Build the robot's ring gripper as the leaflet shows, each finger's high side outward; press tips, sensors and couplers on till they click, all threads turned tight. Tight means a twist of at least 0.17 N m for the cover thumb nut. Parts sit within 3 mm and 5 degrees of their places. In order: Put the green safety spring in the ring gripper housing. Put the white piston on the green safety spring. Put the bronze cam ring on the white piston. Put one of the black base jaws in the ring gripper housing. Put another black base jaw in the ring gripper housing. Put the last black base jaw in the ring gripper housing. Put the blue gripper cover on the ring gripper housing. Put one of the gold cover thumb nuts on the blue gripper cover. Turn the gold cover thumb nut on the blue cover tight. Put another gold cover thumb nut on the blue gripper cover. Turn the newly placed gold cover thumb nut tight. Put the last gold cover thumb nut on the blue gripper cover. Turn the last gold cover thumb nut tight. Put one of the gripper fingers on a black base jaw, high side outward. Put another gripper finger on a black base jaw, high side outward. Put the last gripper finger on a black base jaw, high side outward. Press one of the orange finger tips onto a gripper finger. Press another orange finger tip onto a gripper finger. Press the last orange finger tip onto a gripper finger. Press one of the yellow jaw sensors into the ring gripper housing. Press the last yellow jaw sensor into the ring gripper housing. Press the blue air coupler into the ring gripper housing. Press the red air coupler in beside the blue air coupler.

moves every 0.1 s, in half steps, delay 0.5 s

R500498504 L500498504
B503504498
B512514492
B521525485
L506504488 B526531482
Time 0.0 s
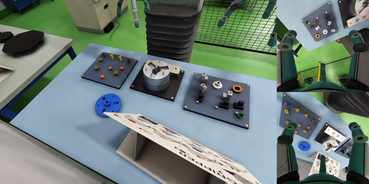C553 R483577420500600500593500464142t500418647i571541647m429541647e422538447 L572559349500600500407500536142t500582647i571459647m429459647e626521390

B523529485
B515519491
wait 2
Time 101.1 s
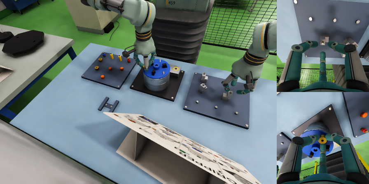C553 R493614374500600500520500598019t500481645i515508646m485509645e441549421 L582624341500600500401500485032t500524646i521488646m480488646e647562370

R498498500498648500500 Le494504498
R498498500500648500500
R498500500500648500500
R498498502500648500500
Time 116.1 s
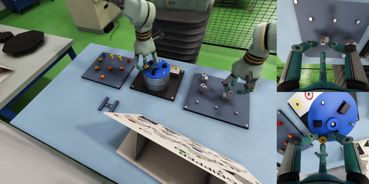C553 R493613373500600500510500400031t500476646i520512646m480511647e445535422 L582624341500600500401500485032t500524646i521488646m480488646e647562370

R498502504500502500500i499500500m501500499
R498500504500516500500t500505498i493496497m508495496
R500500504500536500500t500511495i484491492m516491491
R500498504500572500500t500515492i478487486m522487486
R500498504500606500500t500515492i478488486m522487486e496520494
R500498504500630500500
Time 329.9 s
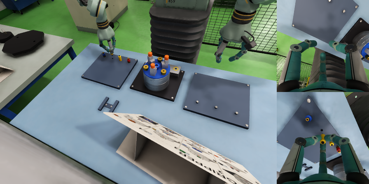C553 R445623427500600499599500490011t500487645i511506645m488507645e408567486 L572600364500600500417500444040t500528647i524486647m476486647e641553367

R644476438500516498500i488494494m513491493
R644476440500516498500
R646476440500516498500t500510495
R646476440500516500500t500509496i489494494m512492493
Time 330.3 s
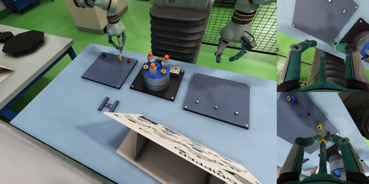C553 R463617419500600500599500483011t500487645i511506645m488507645e413568462 L572600364500600500417500444040t500528647i524486647m476486647e641553367

R644476438500516500500t500508496i491495495m510493494
R644476438500516500500
R644478438498516498500t500507497i492496496m509494495
R642488441498516498500
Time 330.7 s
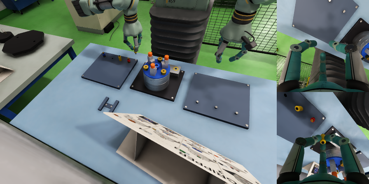C553 R488613408500600500596500474010t500487646i511507645m488507646e426569437 L572600364500600500417500444040t500528647i524486647m476486647e641553367

R636504445498514498500i493496496m508494495
R612540454498512500500
R585570467498510500500t500508496i492496496m509494495
R551582482t500509496i491495495m511493494
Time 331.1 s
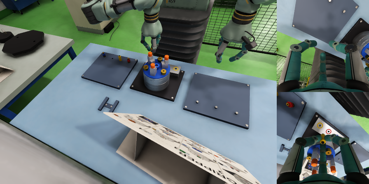C553 R510610398500600501594501465011t500487646i512507645m488507646e445568418 L572600364500600500417500444040t500528647i524486647m476486647e641553367

R526574493t500509495i490495494m511493493
R508548500
Rt500506497i494497497m507495496
Rt500507497i493496497m508494495
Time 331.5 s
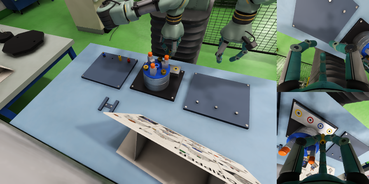C553 R528613390500600500591501459011t500487646i512507645m488507646e463570408 L573600364500600500417500444040t500528647i524486647m476486647e641553367

Rt500508496i491495495m510493494
Rt500509496m511493494
hold
Rm510493494
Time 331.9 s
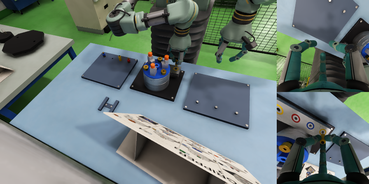C553 R532624388500600500590500457011t500487646i512507645m488507646e466577408 L572600364500600500417500444040t500528647i524486647m476486647e641553367

hold
R498498504
R496498504
Rt500508496i492495496m509493495
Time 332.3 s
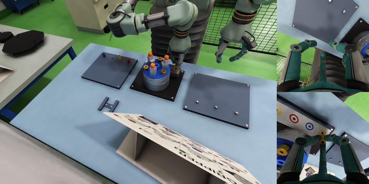C553 R532624388500600500590500457011t500487646i512507645m488507646e466578408 L572600364500600500417500444040t500528647i524486647m476486647e641553367

hold
hold
hold
R498500504t500512494i487492492m515490491
R498504504500498500500t500516491i482489488m520488487
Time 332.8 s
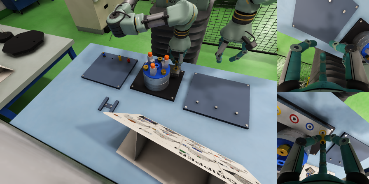C553 R532624388500600500590500457011t500487646i512507645m488507646e466578408 L572600364500600500417500444040t500528647i524486647m476486647e641553367

R498508504500488500500i481489488m520488486
R498510504500478500500t500516491
R498510502500466500500i482490488
R498508502500458500500
R500510502500454500500
R500512502498456500500
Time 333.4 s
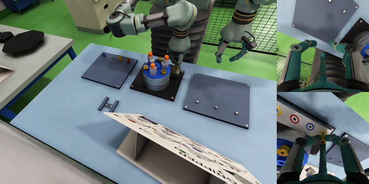C553 R532625389500600500591500459010t500487646i511506645m488507646e466578408 L572600364500600500417500444040t500528647i524486647m476486647e641553367

R500516502498466500500
R498518504
R498520504
R498522504
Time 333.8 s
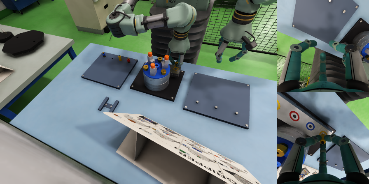C553 R532627388500600500597500474010t500487646i511506645m489507645e465577408 L572600364500600500417500444040t500528647i524486647m476486647e641553367

R498522504t500518489i480488486m522486484
Rt500521488i477487484m524484482
R498510502t500522487i474485481m528484479
R498502504
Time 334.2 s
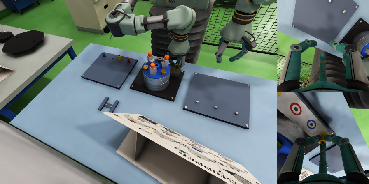C553 R532629388500600499600500492009t500487645i511506644m489507645e465577408 L572600364500600500417500444040t500528647i524486647m476486647e641553367

R498496504
R498492504
R498490504
R498488504
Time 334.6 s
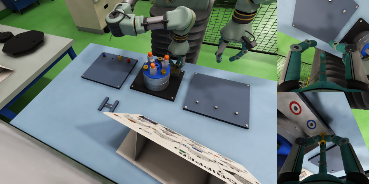C553 R532630388500600498600500493009t500488645i510506644m489507645e465578408 L572600364500600500417500444040t500528647i524486647m476486647e641553367

Rt500517491i480488486m522486485
Rt500517490i479487485m523486484
Rt500520488i476486482m526484480
Rt500522486i474484479m528483477
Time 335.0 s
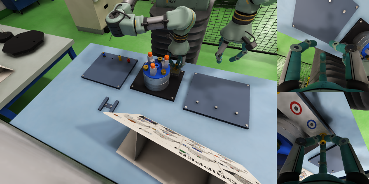C553 R532629388500600499600500492009t500488645i511507644m489507645e465577408 L572600363500600500417500444040t500528647i524486647m476486647e641553367

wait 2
Rt500511494i486491491m515491491
Rt500499500i499500500m501500500
Rt500499500i501501500m499501500
Rt500498500i502501500m498501500
Rt500497499i503501499m498501499
Rt500497499i503501499m498501499
Rt500497500i502501500m498501499
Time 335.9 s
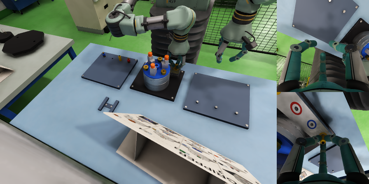C553 R532629388500600499600500492011t500487646i511507645m488508646e465577408 L572600363500600500417500444040t500528647i524486647m476486647e641553367

Rt500497501
R500488502t500497501i502501501m498500501
R500470502i502501501m498500501
R496444504t500498501i502501501
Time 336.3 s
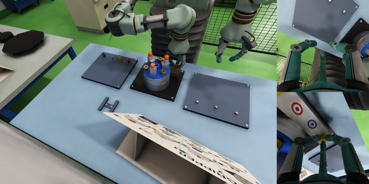C553 R532628388500600499600500492019t500483645i515509645m484510646e465576408 L572600364500600500417500444040t500528647i524486647m476486647e641553367

R490420506i502501501
R469410517
R435414530
R404436546
R378468557502500500500
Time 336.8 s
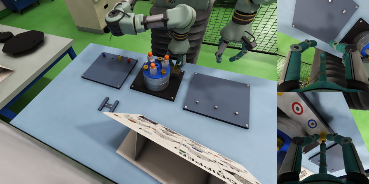C553 R532626388500600499600500492023t500480646i516510646m483510646e465574408 L572600364500600500417500444040t500528647i524486647m476486647e641553367

R366494563
R362512565
R360518567
R362520567
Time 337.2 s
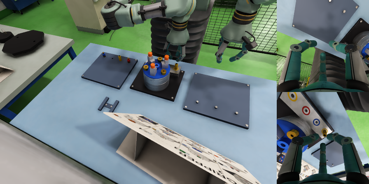C553 R524612392500600499600500492025t500479647i518511646m482510646e457565410 L573600364500600500417500444040t500528647i524486647m476486647e641553367

R360522567
R360522565
R360522565
R360522565
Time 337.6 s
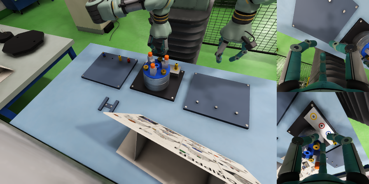C553 R506612400500600499600500492025t500479647i518511646m482510646e438566423 L572600364500600500417500444040t500528647i524486647m476486647e641553367

R362522565
R366522563
R382524557
R406524546
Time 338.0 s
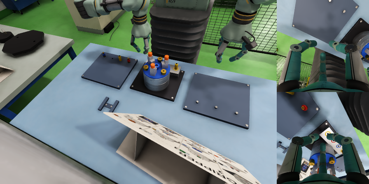C553 R485616409500600499600500492025t500479647i518511646m482510646e421567444 L572600364500600500417500444040t500528647i524486647m476486647e641553367

R435522532
R463514519
hold
hold
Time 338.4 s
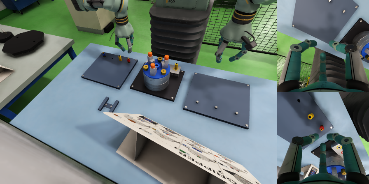C553 R463620418500600500600500492025t500479647i518511646m482510646e411566469 L572600364500600500417500444040t500528647i524486647m476486647e641553367

hold
hold
hold
hold
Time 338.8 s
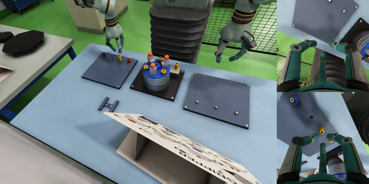C553 R453623423500600500600500492025t500479647i518511646m482510646e409567478 L572600364500600500417500444040t500528647i524486647m476486647e641553367

R502498502
R504498500
hold
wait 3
R502514502
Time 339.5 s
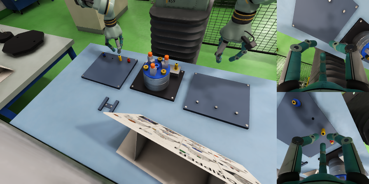C553 R453623423500600500600500492025t500479647i518511646m482510646e409567479 L572600364500600500417500444040t500528647i524486647m476486647e641553367

R502532502
R502550504
R502560502
R502556502
R502548502
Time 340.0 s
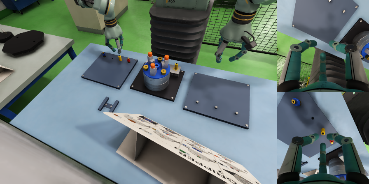C553 R453624423500600500600500492025t500479647i518511646m482510646e409567478 L572600364500600500417500444040t500528647i524486647m476486647e641553367

R502530504
R502516502
R502504502500500500500
hold
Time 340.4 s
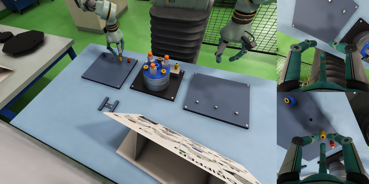C553 R453633423500600500600500492025t500479647i518511646m482510646e409571478 L572600364500600500417500444040t500528647i524486647m476486647e641553367

hold
Rt500505500i497498500m503498500
Ri496498500m504498500
Rt500506500i496497500m504498500
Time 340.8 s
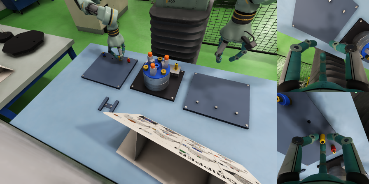C553 R453636423500600500600500492025t500479647i518511646m482510646e409574479 L572600364500600500417500444040t500528647i524486647m476486647e641553367

Rt500501500i499499500m501500500
Rt500506497i494496497m506496497
Rt500511495i487493493m513492493
Rt500509496i490494495m510494495
Rt500510495i489494494m512493493
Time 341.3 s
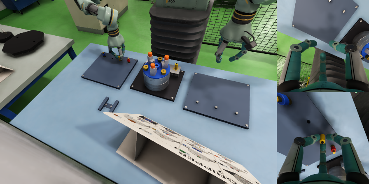C553 R453636423500600500600500492016t500485647i514508647m486508646e409574479 L572600364500600500417500444040t500528647i524486647m476486647e641553367

R500496502m512492493
R500482502t500509496
R502466500m511493494
R512446496
